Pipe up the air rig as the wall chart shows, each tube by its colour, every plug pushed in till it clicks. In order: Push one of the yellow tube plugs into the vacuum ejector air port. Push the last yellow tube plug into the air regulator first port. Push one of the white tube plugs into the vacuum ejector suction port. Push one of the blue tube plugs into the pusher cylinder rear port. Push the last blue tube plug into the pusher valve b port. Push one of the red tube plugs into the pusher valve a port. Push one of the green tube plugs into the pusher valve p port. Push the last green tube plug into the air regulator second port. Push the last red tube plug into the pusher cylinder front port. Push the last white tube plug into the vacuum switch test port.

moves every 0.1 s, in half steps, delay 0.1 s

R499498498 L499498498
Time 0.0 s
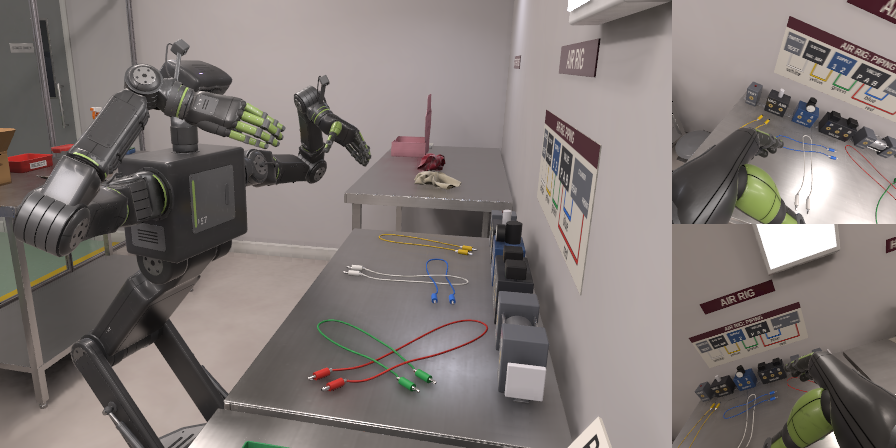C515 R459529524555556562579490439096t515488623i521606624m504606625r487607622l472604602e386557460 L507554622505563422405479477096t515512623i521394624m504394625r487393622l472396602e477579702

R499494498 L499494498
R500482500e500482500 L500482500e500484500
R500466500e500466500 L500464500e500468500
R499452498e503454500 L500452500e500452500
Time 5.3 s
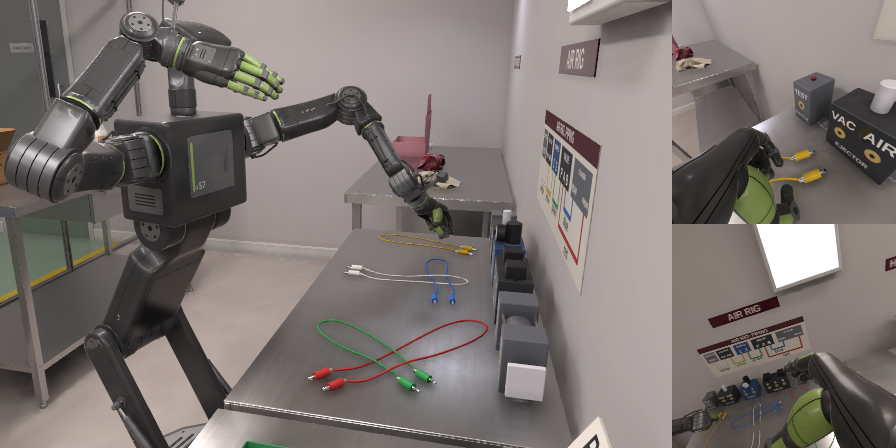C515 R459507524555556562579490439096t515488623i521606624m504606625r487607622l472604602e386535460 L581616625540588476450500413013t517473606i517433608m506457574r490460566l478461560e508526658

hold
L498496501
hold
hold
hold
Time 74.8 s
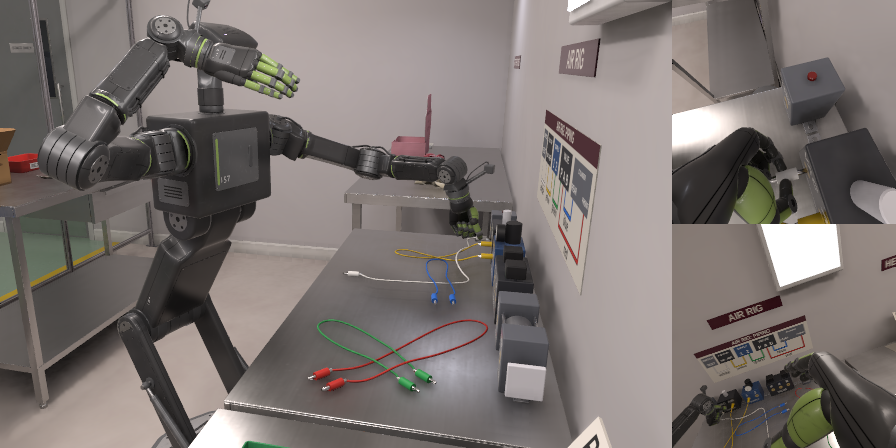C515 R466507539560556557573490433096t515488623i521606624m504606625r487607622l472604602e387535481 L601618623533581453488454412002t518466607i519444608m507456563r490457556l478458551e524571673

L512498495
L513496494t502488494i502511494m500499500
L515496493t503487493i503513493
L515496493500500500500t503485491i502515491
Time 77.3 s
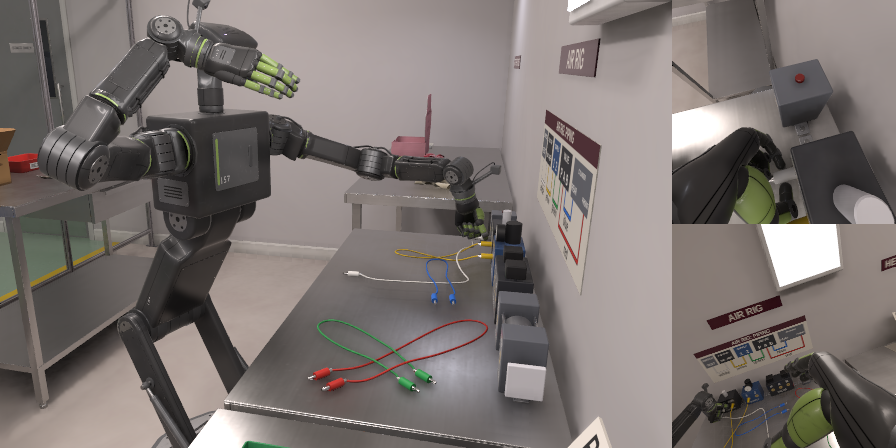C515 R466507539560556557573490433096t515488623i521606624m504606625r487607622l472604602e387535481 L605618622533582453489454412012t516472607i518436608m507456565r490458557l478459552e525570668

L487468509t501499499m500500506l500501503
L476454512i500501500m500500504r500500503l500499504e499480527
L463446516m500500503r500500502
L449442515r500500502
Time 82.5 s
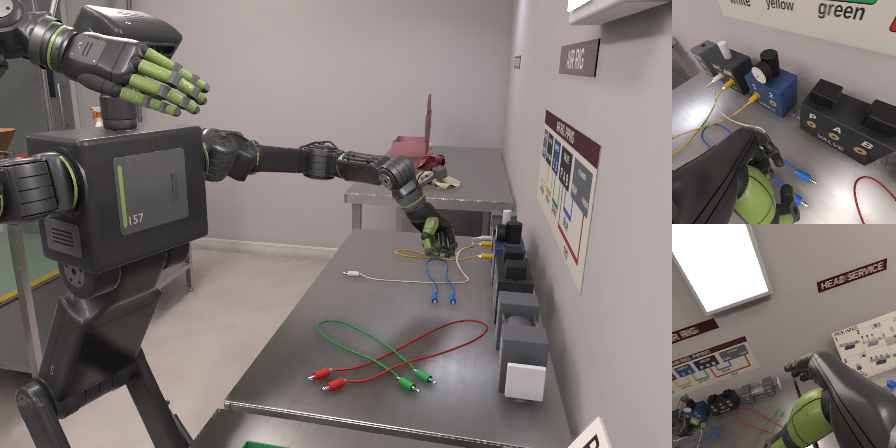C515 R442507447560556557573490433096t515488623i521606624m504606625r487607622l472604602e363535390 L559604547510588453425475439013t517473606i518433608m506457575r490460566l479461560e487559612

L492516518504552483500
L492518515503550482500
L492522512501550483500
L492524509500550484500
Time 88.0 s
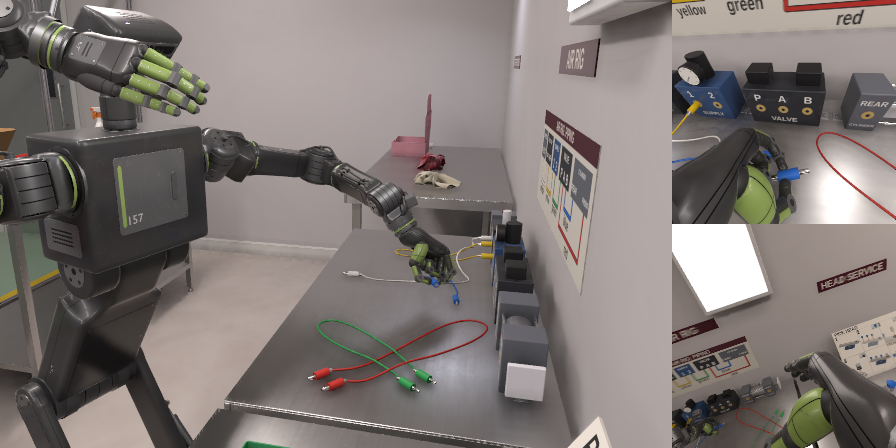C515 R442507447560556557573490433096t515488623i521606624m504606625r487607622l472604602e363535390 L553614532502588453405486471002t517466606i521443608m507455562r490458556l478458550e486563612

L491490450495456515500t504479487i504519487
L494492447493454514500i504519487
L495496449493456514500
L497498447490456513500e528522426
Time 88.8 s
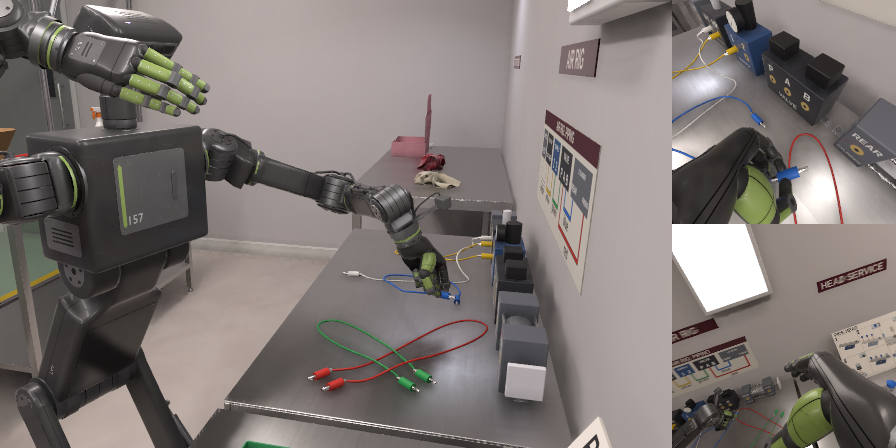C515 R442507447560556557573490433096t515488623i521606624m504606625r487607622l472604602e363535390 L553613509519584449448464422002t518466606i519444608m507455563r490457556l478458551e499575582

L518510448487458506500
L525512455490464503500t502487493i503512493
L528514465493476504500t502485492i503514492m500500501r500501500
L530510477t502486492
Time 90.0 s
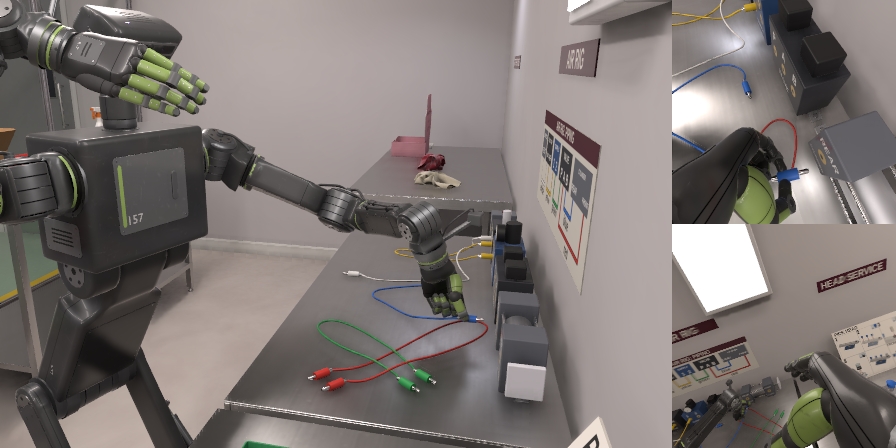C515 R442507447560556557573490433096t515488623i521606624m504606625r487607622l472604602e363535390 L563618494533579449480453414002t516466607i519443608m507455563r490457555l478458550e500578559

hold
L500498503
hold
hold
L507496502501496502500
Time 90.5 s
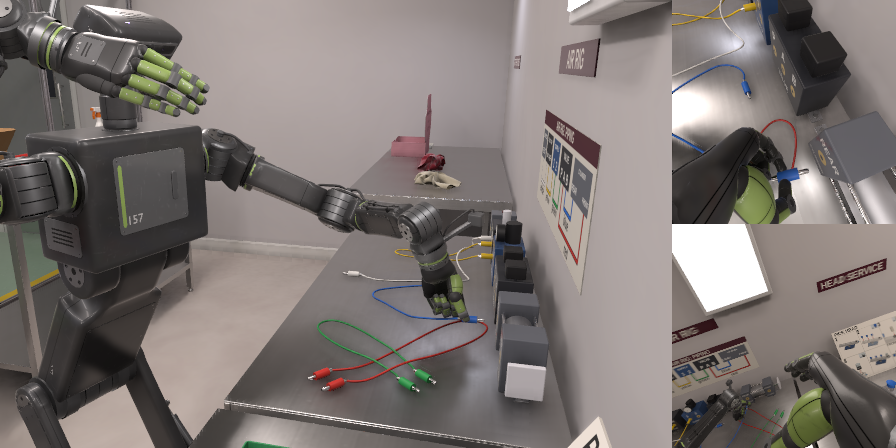C515 R442507447560556557573490433096t515488623i521606624m504606625r487607622l472604602e363535390 L563618494533580449480453414002t516466607i519443608m507455563r490457555l478458550e500578559

L514496501502492506500
L514496501501492507500
L513496502501492507500
L511494501501492507500
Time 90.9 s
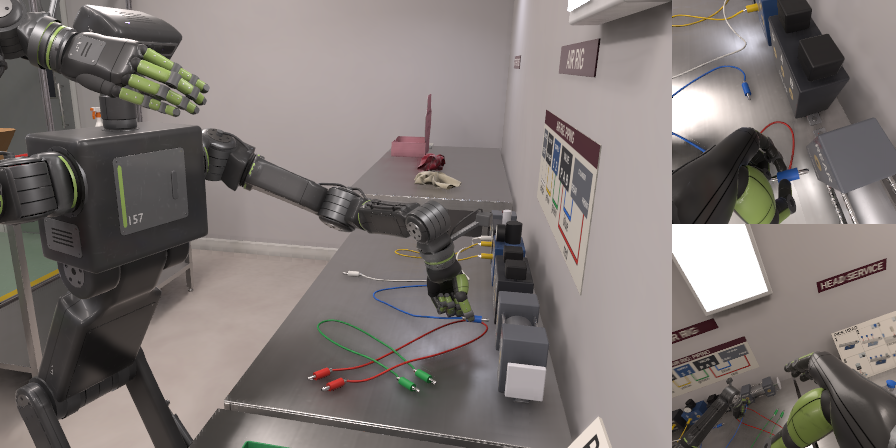C515 R442507447560556557573490433096t515488623i521606624m504606625r487607622l472604602e363535390 L565618494532581451485454413002t516466607i519443608m507455563r490457555l478458550e501576555

L510494502502492506500
L507498502
L508498501501498502500
L508498501
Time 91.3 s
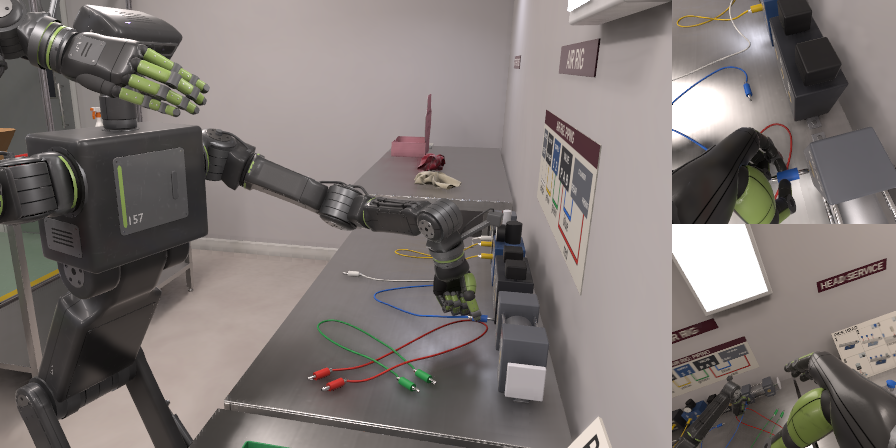C515 R442507447560556557573490433096t515488623i521606624m504606625r487607622l472604602e363535390 L568617494531583454491454412002t516466607i519443608m507455563r490457555l478458550e501574551

L509498498
L509498498499500498500
L510496497
L513496497t503487493i502512493
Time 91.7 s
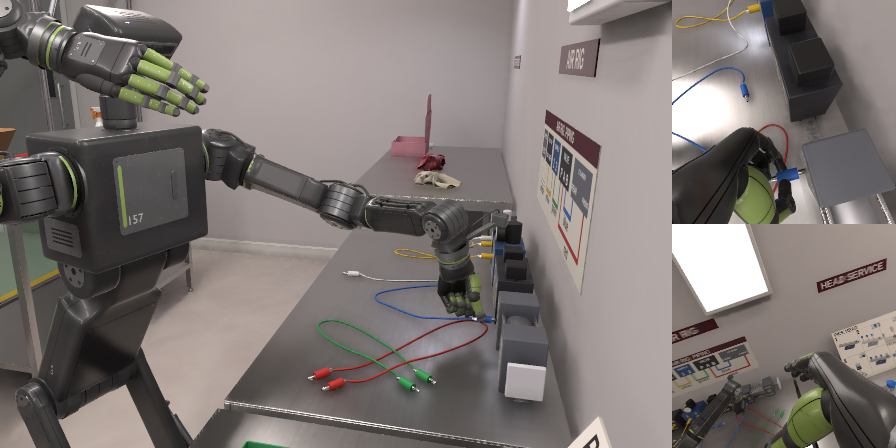C515 R442507447560556557573490433096t515488623i521606624m504606625r487607622l472604602e363535390 L570617494531583454492454411002t516466607i519443608m507455563r490457555l478458550e501573549

L516496494t503485492i503514492
L516496491t503483490i502516490
L516494491t504481489i502518488
L518496493t505480488i504519487
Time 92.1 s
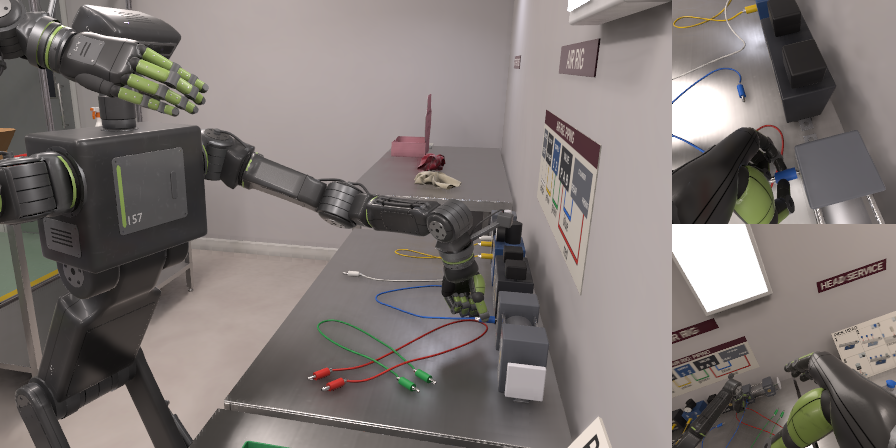C515 R441507447560556557573490433096t515488623i521606624m504606625r487607622l472604602e363535390 L572617493531583454492454411001t515465606i518443608m507455563r490457555l478458550e501571545

L519496492t506479488i505520486
L513494491
L511494491
L509496492
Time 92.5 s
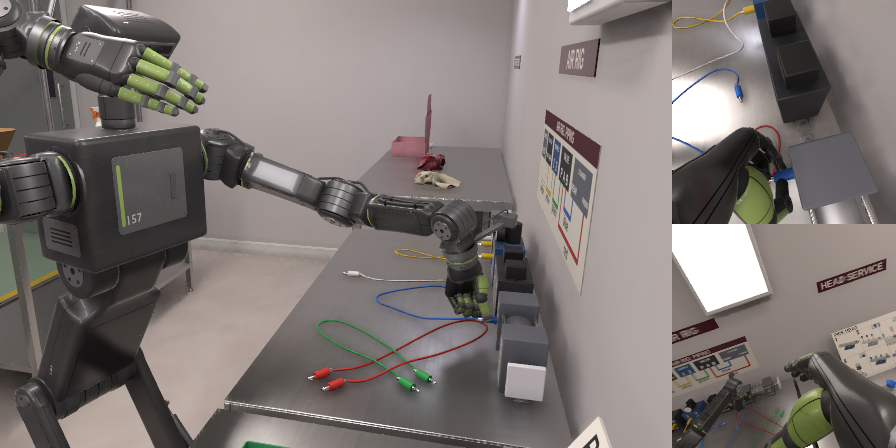C515 R441507447560556557573490433096t515488623i521606624m504606625r487607622l472604602e363535390 L573617493531583455493454411000t514464605i518443608m507455563r490457555l478458550e501570543

L509498495
L506498498
L500496500
L497498503
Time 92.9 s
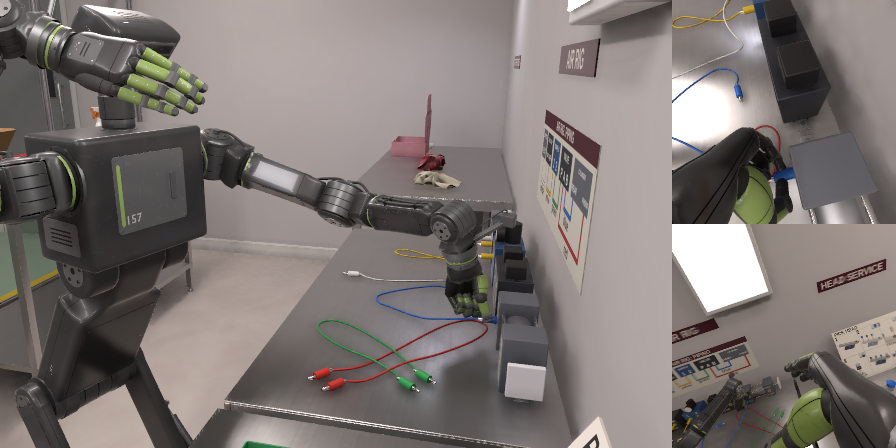C515 R441507447560556557573490433096t515488623i521606624m504606625r487607622l472604602e363535390 L573617493532583454492454411000t514464605i518442608m507455563r490457555l478458550e501571544

L495498504
L495498504
hold
Lt505483490i504517489m500500499r500499500
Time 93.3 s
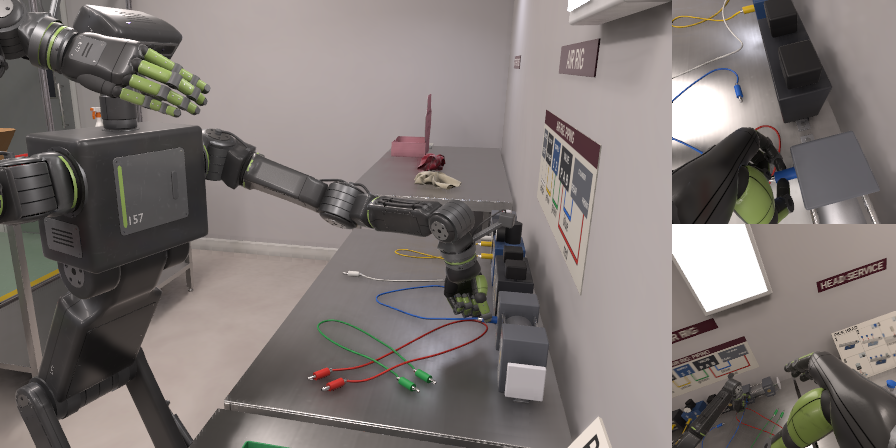C515 R442507447560556557573490433096t515488623i521606624m504606625r487607622l472604602e363535390 L573617493532583454492454412001t515464606i518443608m507455563r490457555l478458550e502572546

Lt504488494i503514493r500499499
Lt503491496i502511495
Lt503490495
L497498503r500500501
L495498504
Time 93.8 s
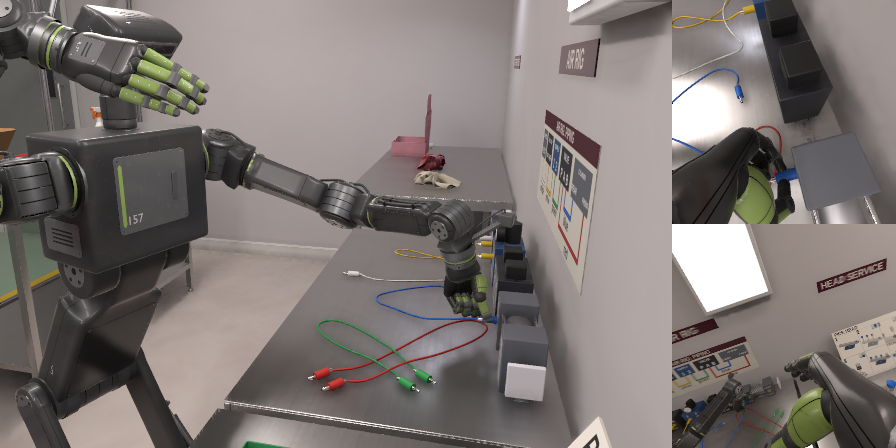C515 R442507447560556557573490433096t515488623i521606624m504606625r487607622l472604602e363535390 L573617493532583454492454412002t515466606i518443608m507455562r490456555l478458550e502572546

R498498501
Lt503487494i502512493m500500501
Lt503485492i503514491
hold
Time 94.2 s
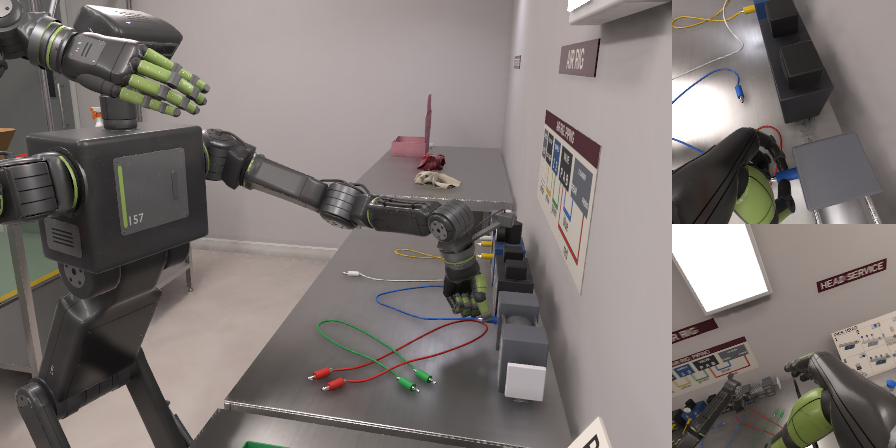C515 R442507447560556557573490433096t515488623i521606624m504606625r487607622l472604602e363535390 L572617493531583454492454412002t516466606i523443609m507455562r490457556l478458551e501572547

Lt502487493i498514491
L498498501t502494497i501506497
Lt501500500i503500500
Lt500503500i502498500
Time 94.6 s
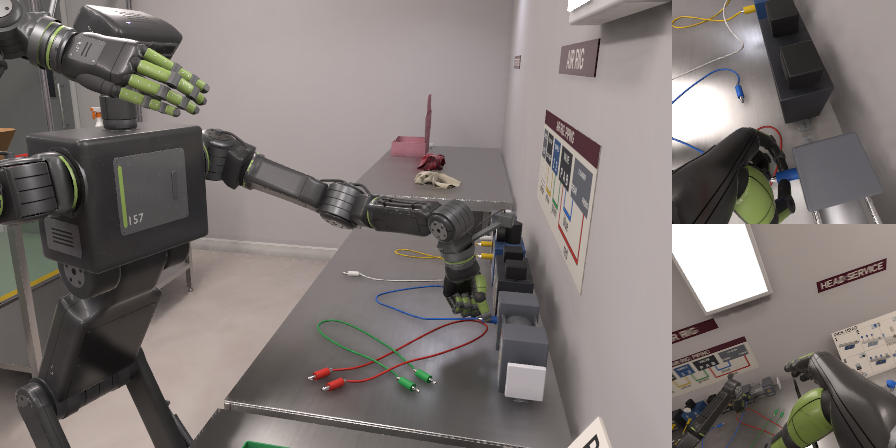C515 R442507447560556557573490433096t515488623i521606624m504606625r487607622l472604602e363535390 L572617493531583454492454412002t516466606i521443609m507455563r490457556l478458551e501572546

L501498502t500505501i502496500
L501498502t500508500i500490500m500501503r500502502l500501502
L498496504t501506500i497491500m500501506r500501503l500501503
L494486508t501502499i496495499m500500506r500502507l501502506e506490510
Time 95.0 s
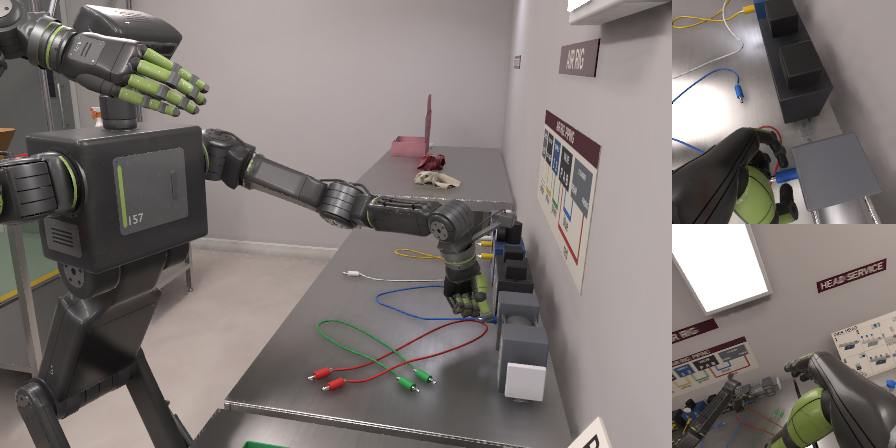C515 R442507447560556557573490433096t515488623i521606624m504606625r487607622l472604602e363535390 L573617493532583454492454412013t516473607i523435609m507456565r490458557l478459552e501572546

L493472514i497500499m500500506r500500504l501501504e507488515
L494462524502510499500t501499500i498501500m500501505r500500504l500500502e508490528
L493458535506524498500i498501500m500501504r500500502l500500502
L493460548510536494500t500499500r500500502
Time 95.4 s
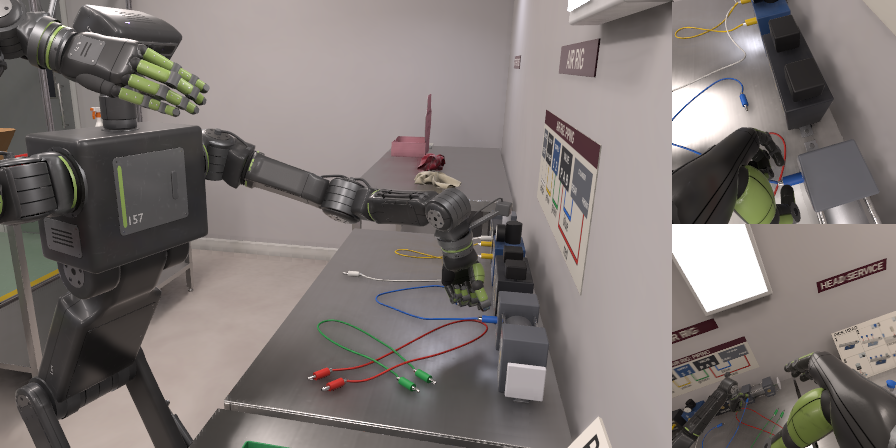C515 R442507447560556557573490433096t515488623i521606624m504606625r487607622l472604602e363535390 L571611497530583453487455412014t517473606i519433608m507457573r490458563l478460556e503570551

L494464558512544492500r500500502
L495470565513550491500r500501501l501500501
L497476564512550490500r500501501l501500501
L498484565511552488500r500501501
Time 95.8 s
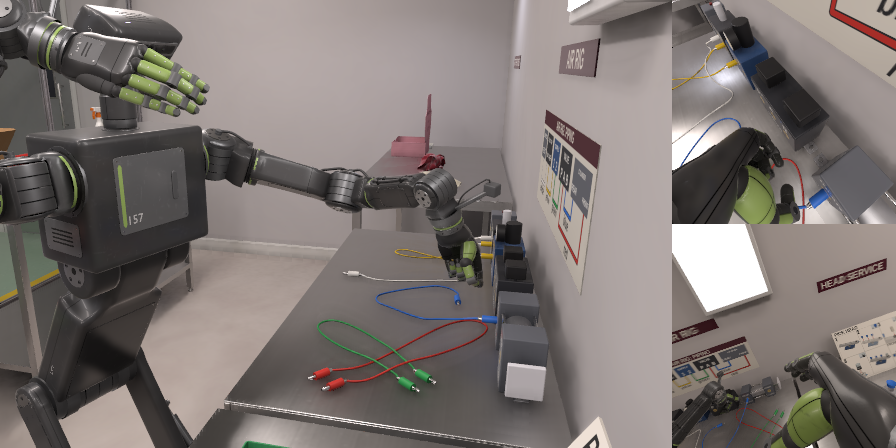C515 R442507447560556557573490433096t515488623i521606624m504606625r487607622l472604602e363535390 L570605509519587454455465418013t517473606i517433608m507457574r490459565l479460558e504569567

L498488562510552487500l500500501
L498494562508550485500
L498496562505550485500e472484590
L498500562503552485500
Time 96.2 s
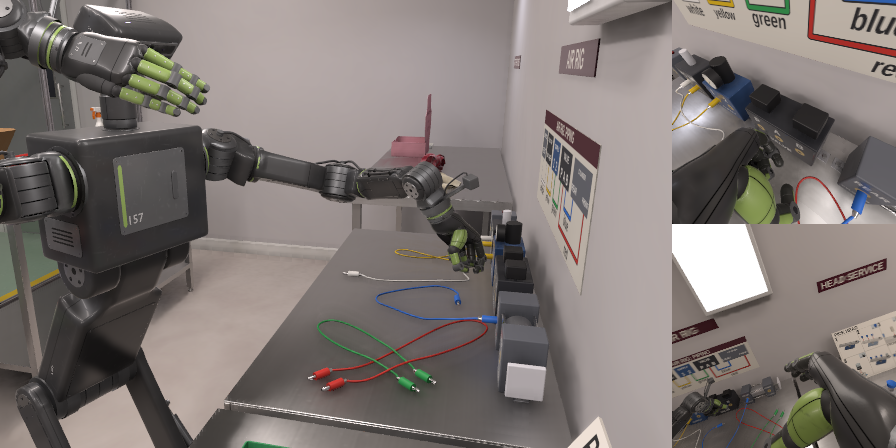C515 R442507447560556557573490433096t515488623i521606624m504606625r487607622l472604602e363535390 L569603523509589455425477439013t517473606i517434608m507457574r490460566l479461559e500568586

L498504562504552483500
L500508561501552483500
L500514561500552484500
L498518562498550483500
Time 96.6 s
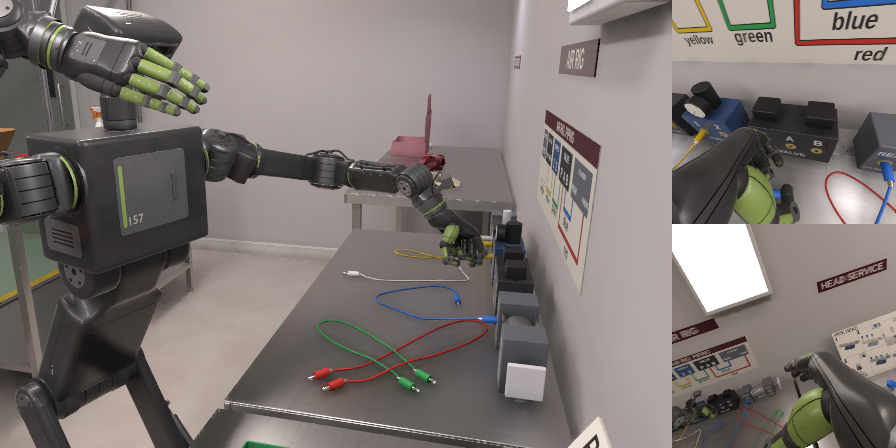C515 R442507447560556557573490433096t515488623i521606624m504606625r487607622l472604602e363535390 L569605536501589455405488473013t517473606i517434608m507457574r490460566l479461559e492564604

L498524559497546484500
L499530551497540487500
L498536541497532490500
L499538527496520493500
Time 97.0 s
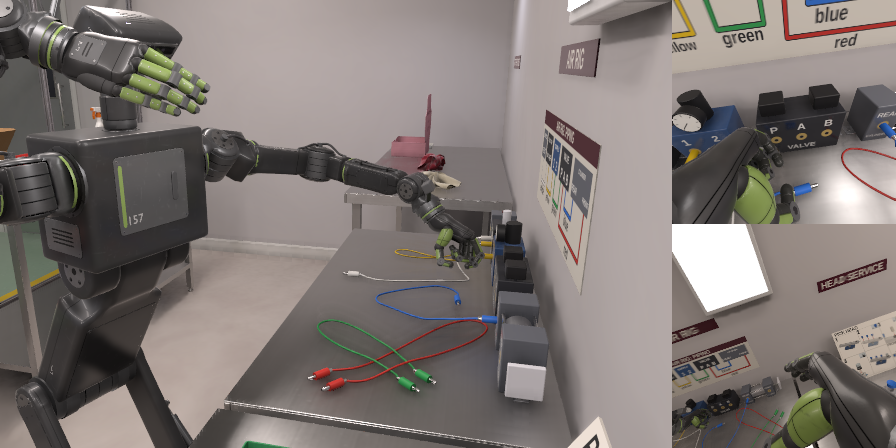C515 R442507447560556557573490433096t515488623i521606624m504606625r487607622l472604602e363535390 L569611548495589454400498505013t517473606i517434608m507457574r490460566l479461559e485560614

L498536510
L496526501
hold
L497500500
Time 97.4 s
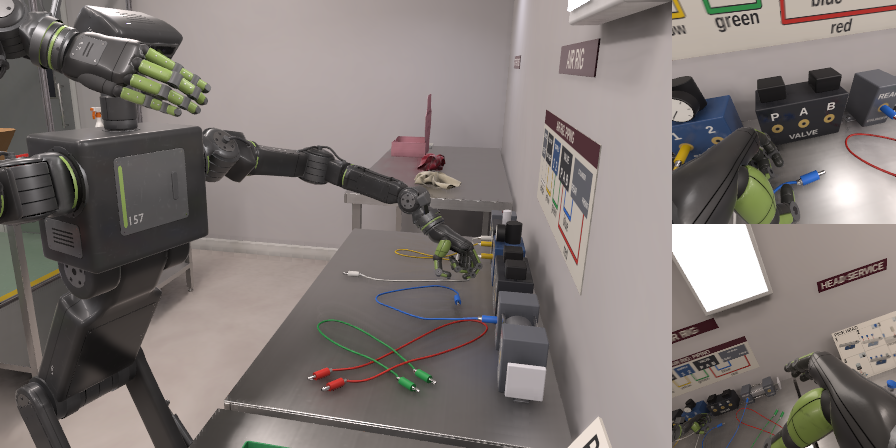C515 R442507447560556557573490433096t515488623i521606624m504606625r487607622l472604602e363535390 L569618551495588453401500511013t517473606i517434608m507457574r490460566l479461559e484562615

hold
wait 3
L497496497
hold
hold
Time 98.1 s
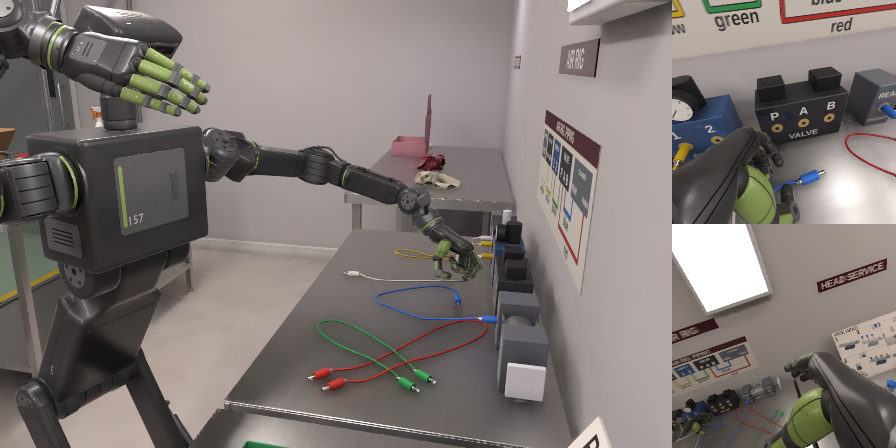C515 R442507447560556557573490433096t515488623i521606624m504606625r487607622l472604602e363535390 L569618550495588453401500511013t517473606i517434608m507457574r490460566l479461559e484562615

L497498497
L497508484
L495520470
L496532464500498500500
L495538467e510518481
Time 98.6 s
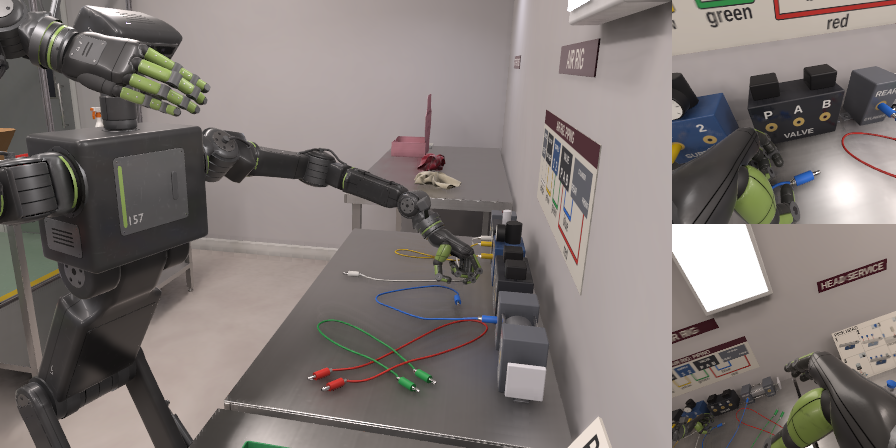C515 R442507447560556557573490433096t515488623i521606624m504606625r487607622l472604602e363535390 L569621547494588453401500511013t517473606i517434608m507457574r490460566l479461559e485564613

L495536478
L497526490
L496514495
L496504498502500499500
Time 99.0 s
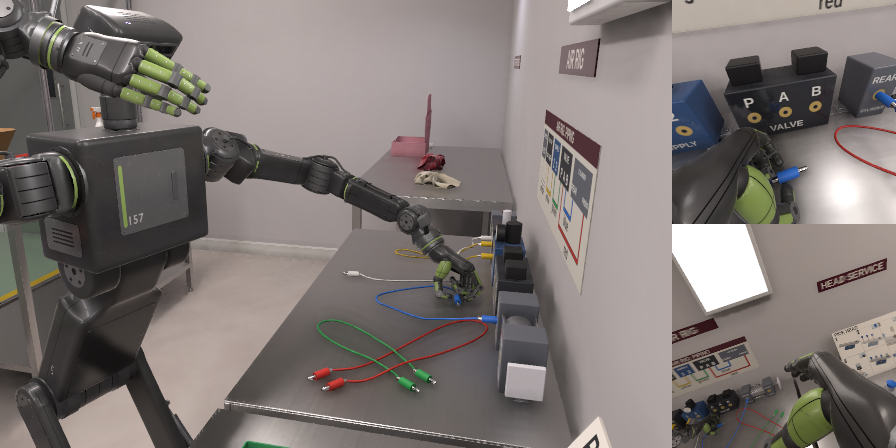C515 R442507447560556557573490433096t515488623i521606624m504606625r487607622l472604602e363535390 L569628542495588453401500510012t517473606i518434607m507457574r490460566l479461559e486568610

hold
hold
Lt500501501
Lt500496501i500504501
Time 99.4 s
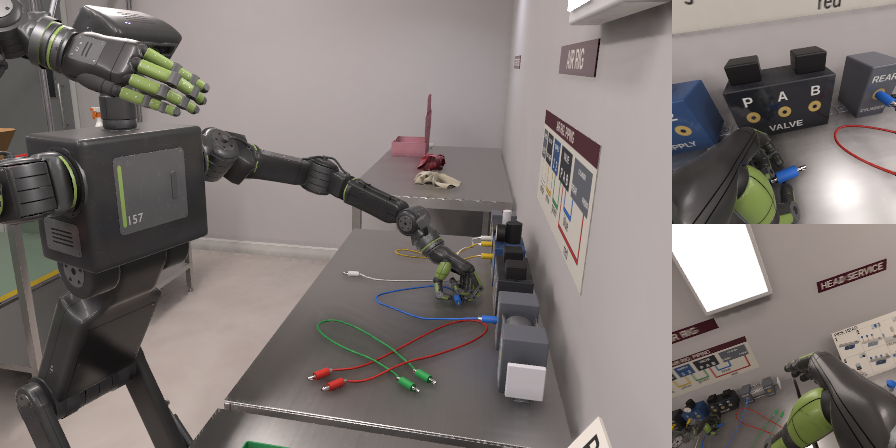C515 R442507447560556557573490433096t515488623i521606624m504606625r487607622l472604602e363535390 L569628542496588453401501510012t517472606i518434607m507457574r490460566l479461559e487568610

hold
Lt500496500i500505500
Lt500497500i501505500
Li501505500
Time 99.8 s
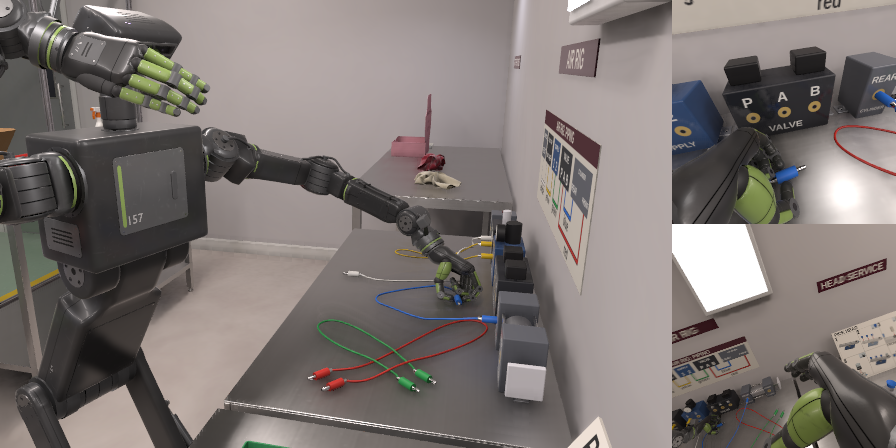C515 R442507447560556557573490433096t515488623i521606624m504606625r487607622l472604602e363535390 L569628542496588453401501510007t518469606i518438608m507457574r490460566l479461559e487568610

Lt500498500i501505500
Lt500501499i500501499
Lt500492496i501508495m500500498r500500498l500500499
Lt501484492i503514491m500500497r500500497l500500497
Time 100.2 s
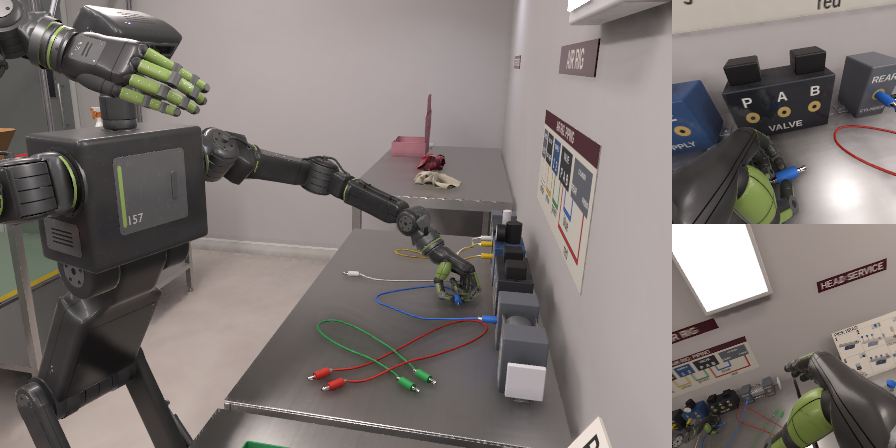C515 R442507447560556557573490433096t515488623i521606624m504606625r487607622l472604602e363535390 L569628542496588453401501510004t518468606i519442608m507457574r490460566l479461559e487568610

Lt502481490i504517490m500500497r500500497l501500497
Lm500500497r500500497
Lt502481489i504519489m500500497r500500497l501499498
Lm500500497r500500497l500500498
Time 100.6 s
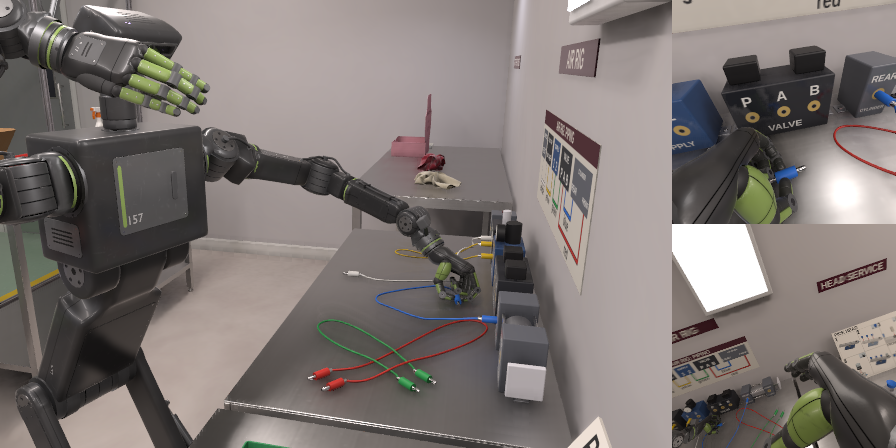C515 R442507447560556557573490433096t515488623i521606624m504606625r487607622l472604602e363535390 L568628542496588453401501510001t518465605i519443607m507457570r490460562l479460556e487568610

Lm500500497r500500497l500500498
Lm500500497r500499497l500500498
L496500501
L496488501500496503500i504519487m500500497r500499498l500499498
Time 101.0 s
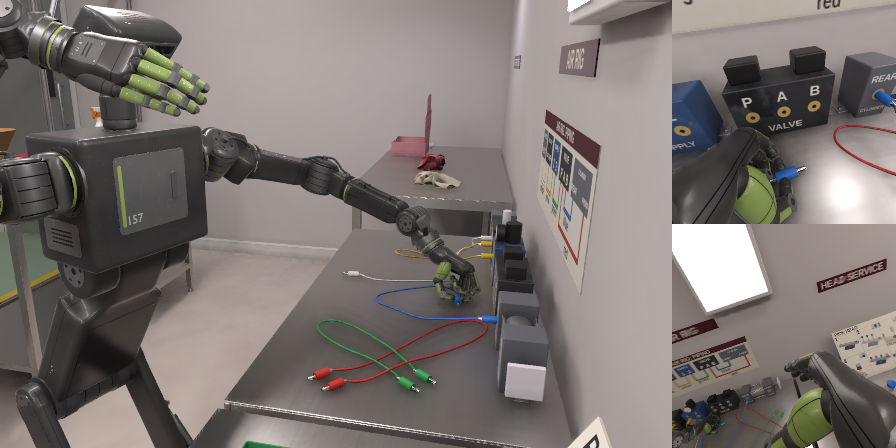C515 R442507447560556557573490433096t515488623i521606624m504606625r487607622l472604602e363535390 L569628542496588453401501510000t518465606i519443607m507457566r490460559l479460554e487568610

L496476501501490504500
L496466498501480507500t502484490i504517489m500499498r500499498l500499498
L492464497501472510500t501488493i502513492
L490462495500464513500t501492496i502510495m500499499l500499499
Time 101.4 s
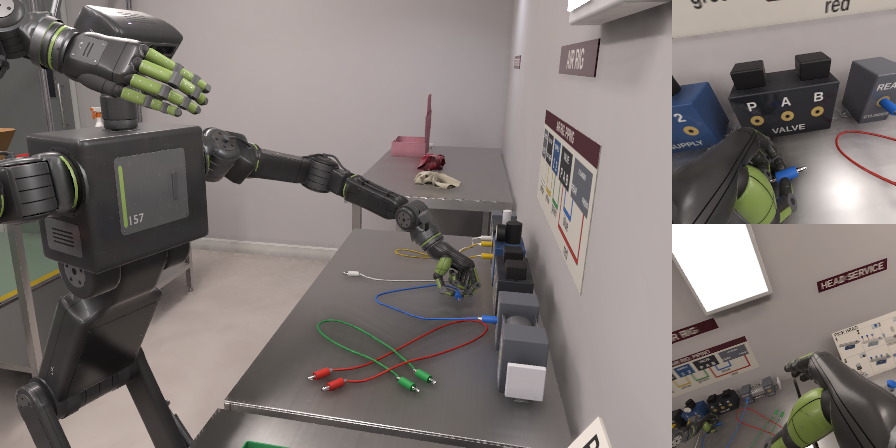C515 R442507447560556557573490433096t515488623i521606624m504606625r487607622l472604602e363535390 L568625542497588453400497502001t518465606i518443608m507456563r490459557l478459551e486566610

L490462495499458514500t501490494i501512493r499499499
L489464491497456515500t502487493i501514491
L485468486495456515500t502485491i502515490
L484472482495456515500t502483490i504517489r500499500
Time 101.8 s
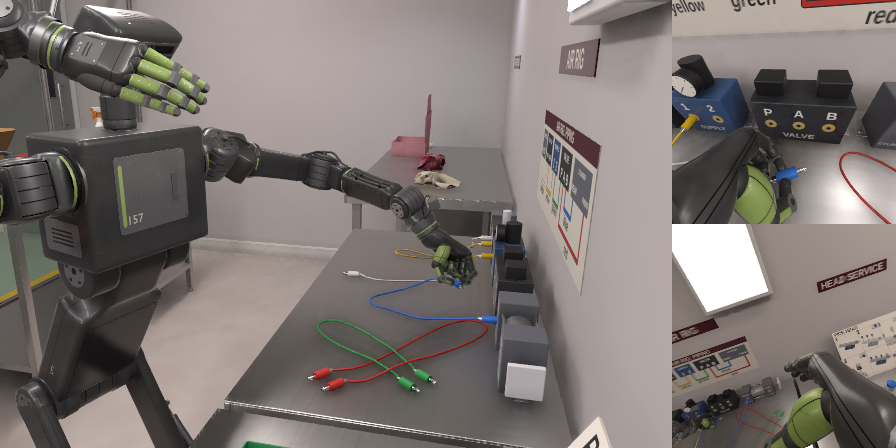C515 R442507447560556557573490433096t515488623i521606624m504606625r487607622l472604602e363535390 L567617540502588452405487473002t518465606i518443608m507455562r490458555l478458550e487565610

L483478480495458515500t502481488i504518487
L483482477493458514500i504519487
L484488475492456512500t502483490i503516489
L485492470492456512500t502485492i503515491e521510463
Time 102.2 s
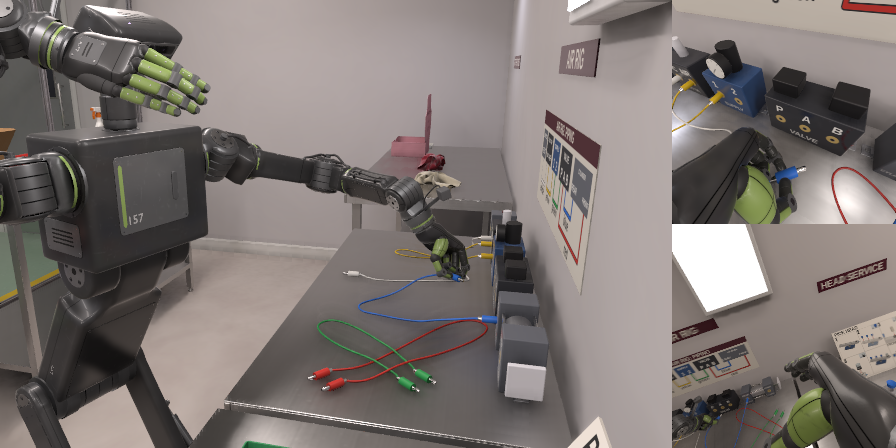C515 R442507447560556557573490433096t515488623i521606624m504606625r487607622l472604602e363535390 L564613536509586449420476445001t518465606i519443608m507455562r490457555l478458550e490567605

L488498471489456512500t502487493i503513492e522514458
L495504470488458510500t501492496i501509495e519520455
L501510470488458510500
L508512472489458509500
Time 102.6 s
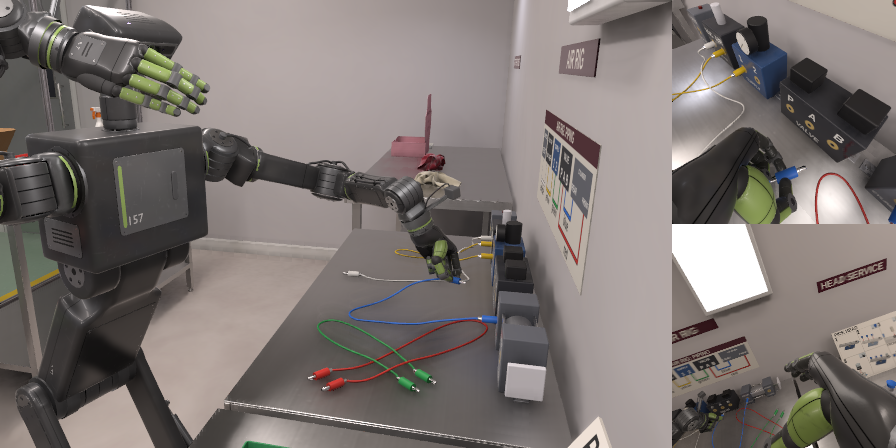C515 R442507447560556557573490433096t515488623i521606624m504606625r487607622l472604602e363535390 L562612529520583447445465424002t518465606i518443608m507455562r490457555l478458550e494570597

L515512474488460508500
L519512479488464505500
L520510486491470502500
L523508490496482501500
